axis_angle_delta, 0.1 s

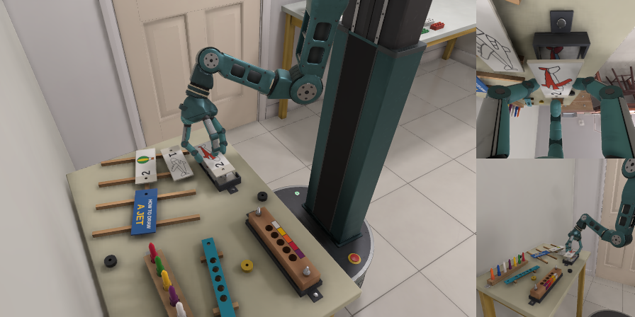R 391 -1 63, -3 62 -79, -88 36 31, 46, tips 0 -38 152, 34 20 152, -15 9 147. Base. Camera 654 673 678, -34 -67 -66, -89 46 -1

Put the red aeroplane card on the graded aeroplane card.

position: -0.5 0.3 -0.4; rotation: 0.71 0.01 -0.71 0.7; gripper: 3.1; thumb: 0.0 1.6 -0.4; index: -2.0 -1.1 -0.6; middle: 0.0 0.0 0.0
base: 0.0 0.0 0.0
